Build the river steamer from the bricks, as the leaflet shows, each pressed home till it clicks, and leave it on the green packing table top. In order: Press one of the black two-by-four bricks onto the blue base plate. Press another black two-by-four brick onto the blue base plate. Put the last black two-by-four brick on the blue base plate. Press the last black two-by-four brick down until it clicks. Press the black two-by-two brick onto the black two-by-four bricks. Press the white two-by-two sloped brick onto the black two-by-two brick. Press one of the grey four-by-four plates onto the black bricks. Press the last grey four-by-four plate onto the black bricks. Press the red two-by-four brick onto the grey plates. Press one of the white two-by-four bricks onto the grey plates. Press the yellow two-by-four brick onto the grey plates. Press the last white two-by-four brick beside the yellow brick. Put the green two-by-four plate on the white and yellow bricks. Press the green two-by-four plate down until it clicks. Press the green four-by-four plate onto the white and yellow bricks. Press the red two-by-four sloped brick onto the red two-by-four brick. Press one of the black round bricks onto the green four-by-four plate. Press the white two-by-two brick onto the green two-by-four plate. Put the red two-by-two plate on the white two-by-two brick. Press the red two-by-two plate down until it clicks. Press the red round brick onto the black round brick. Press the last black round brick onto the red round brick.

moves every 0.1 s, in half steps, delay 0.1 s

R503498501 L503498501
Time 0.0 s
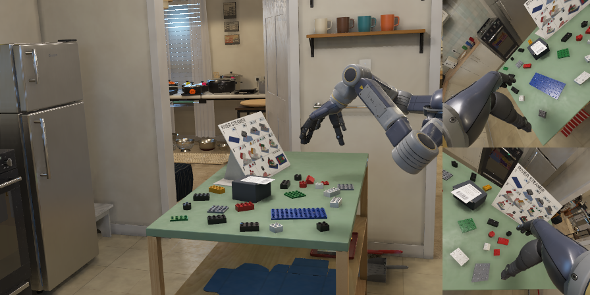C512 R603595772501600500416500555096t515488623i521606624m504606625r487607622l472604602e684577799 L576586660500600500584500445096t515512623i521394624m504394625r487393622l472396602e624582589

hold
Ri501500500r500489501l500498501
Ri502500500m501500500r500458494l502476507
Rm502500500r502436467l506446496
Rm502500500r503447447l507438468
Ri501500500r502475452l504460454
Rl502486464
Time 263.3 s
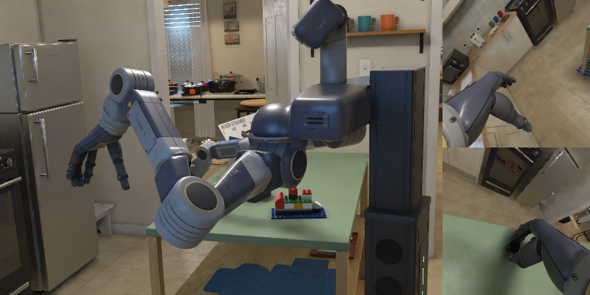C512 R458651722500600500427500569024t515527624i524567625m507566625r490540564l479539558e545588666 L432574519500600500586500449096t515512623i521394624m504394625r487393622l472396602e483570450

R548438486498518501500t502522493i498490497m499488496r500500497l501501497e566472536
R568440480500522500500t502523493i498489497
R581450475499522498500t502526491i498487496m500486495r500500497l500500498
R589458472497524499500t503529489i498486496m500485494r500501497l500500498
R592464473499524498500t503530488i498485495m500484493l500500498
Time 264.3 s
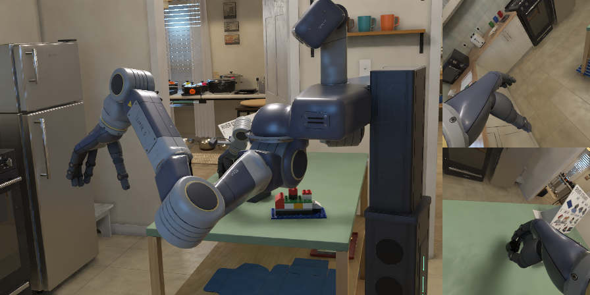C512 R500629709499600500461499592023t516528624i523567625m506566625r490541557l478541552e588580676 L432574519500600500586500449096t515512623i521394624m504394625r487393622l472396602e483570451

R598488471499524498500e572500483
R598490471499524498500e572500478
R595490470497524499500e567502474
R595492470497524499500e566500470
R598494471499524498500e567502464
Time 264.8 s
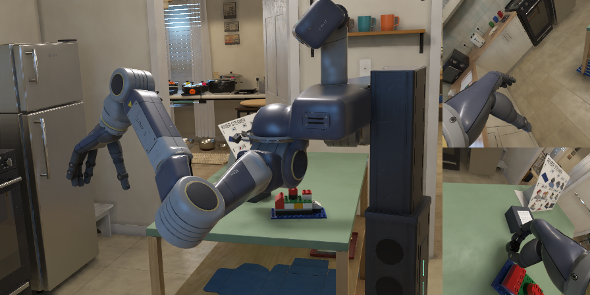C512 R526625701499600500483500599023t516528624i523567625m506566625r490542556l478541551e608581670 L432574519500600500586500449096t515512623i521394624m504394625r487393622l472396602e483570451

R598494471499524498500e569502459
R595496470499522498500e564502455
R586498471499520498500e556502455
R573500477497518499500e549502457
R542506488497512499500
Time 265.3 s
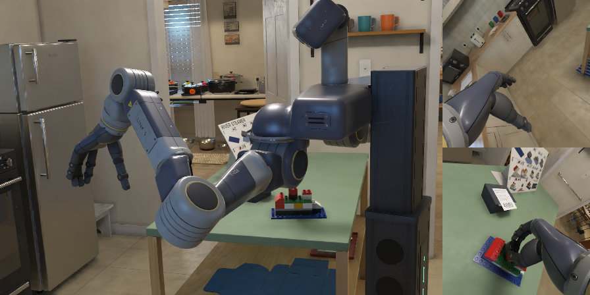C512 R551624694500600500504500600023t516528624i523567625m506566625r490542556l478541551e627582658 L432574519500600500586500449096t515512623i521394624m504394625r487393622l472396602e483570451

R514512496
hold
R500502500
L503498498
Rt502529489r499501499
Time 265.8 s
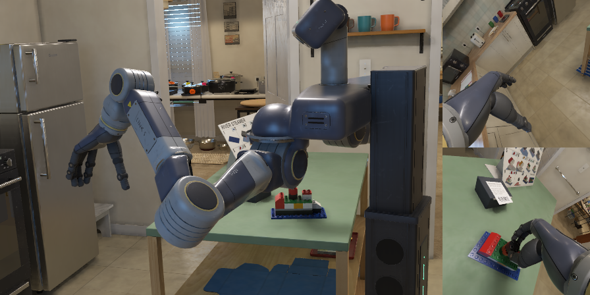C512 R554626693500600499508501600023t516528624i523567625m506566625r490542556l478541551e631583655 L432574519500600500586500449096t515512623i521394624m504394625r487393622l472396602e483570451

hold
R503502498503498501500
R505504497503496501500
R505506497500496500500
R503506498
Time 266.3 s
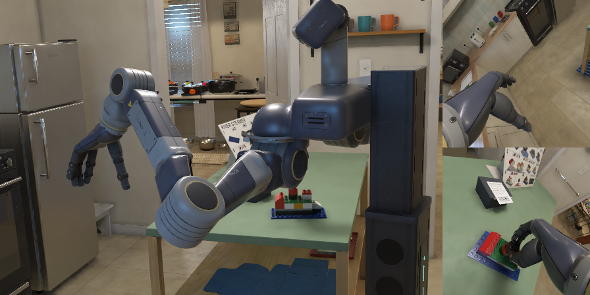C512 R555627692500600500506500600023t516528624i523567625m506566625r489543556l478542551e631583653 L432574519500600500586500449096t515512623i521394624m504394625r487393622l472396602e483570451

R502504499
hold
hold
R502506499
R503512501
R503516501
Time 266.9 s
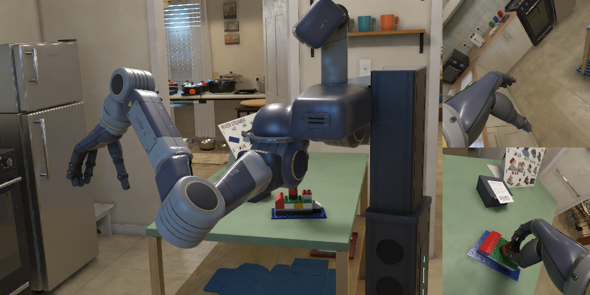C512 R555628692500600500505500600023t516528624i523567625m506566625r489543556l478542551e632584653 L432574519500600500586500449096t515512623i521394624m504394625r487393622l472396602e483570451

R502520499
hold
hold
R503506501t501523492i499489497m500489495
R502500499t500508498i500496499m500496499
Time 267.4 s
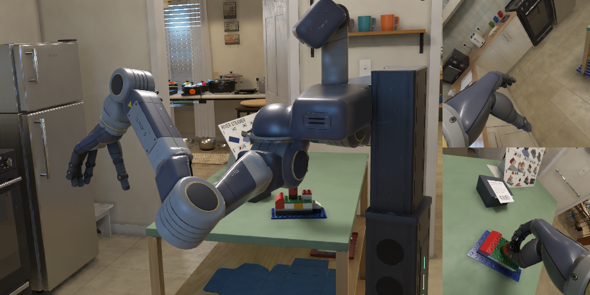C512 R555629692500600501505499600023t515528624i523567625m506565625r489543556l478542551e632585653 L432574519500600500586500449096t515512623i521394624m504394625r487393622l472396602e483570451

R502498499t500499500i500501500m500501500
R502494499t500498500i500502500m500502500
R502478499t500497500i499503500m500503500
R502456496t500500499i500501500m500501500e503474508
R506440487t500494500i500505500m500505500r500500501l500500501e503466508
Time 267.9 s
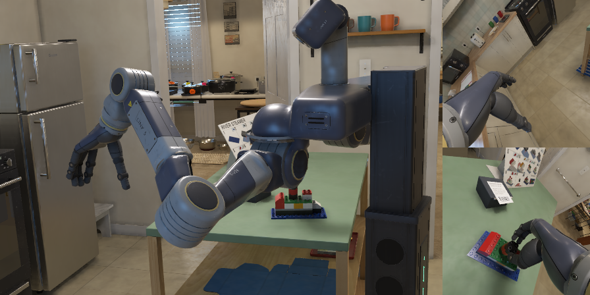C512 R555625692500600500505500600029t515524624i523569625m506568625r489543556l478542551e632584653 L432574519500600500586500449096t515512623i521394624m504394625r487393622l472396602e483570451

R508432476t500487500i500514500m500513500r500498504l500499504e502468506
R513436456t500480500i500521500m500520500r500499504l500499503e507472500
R516446440i500515500r500498506l501498505e513476494
R520458428t500491500l501500503e511484491
R522472422r500500504l500500503e514488489
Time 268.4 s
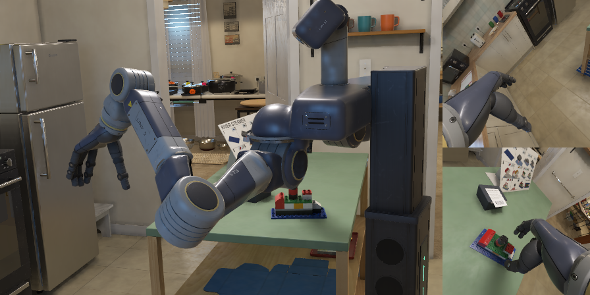C512 R558609681500600501505499600067t515506624i524589625m506588625r490541561l478540555e634575653 L432574519500600500586500449096t515512623i521394624m504394625r487393622l472396602e483570451

R518486434r500500502l500500502
R515496453r500500502
R508500476r500500502l501500501
Rl501500501
R502500499r500500501
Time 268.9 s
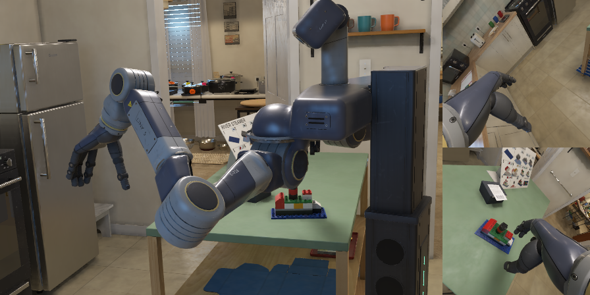C512 R561606668500600501505499600070t515504624i524589625m506589625r490541565l478540558e636574651 L432574519500600500586500449096t515512623i521394624m504394625r487393622l472396602e483570451

hold
Rl500499501
hold
hold
hold
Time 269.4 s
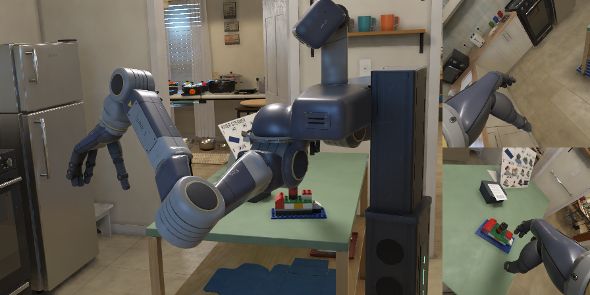C512 R561606668500600500505500600070t515504624i524589625m506589625r490540566l478539560e636574651 L432574519500600500586500449096t515512623i521394624m504394625r487393622l472396602e483570451

hold
hold
hold
hold
hold
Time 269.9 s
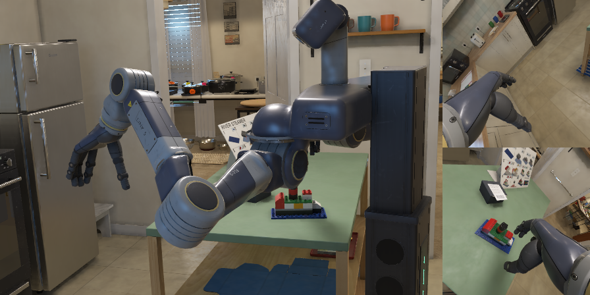C512 R561606668500600500505500600070t515504624i524589625m506589625r490540566l478539560e636574651 L432574519500600500586500449096t515512623i521394624m504394625r487393622l472396602e483570451

done
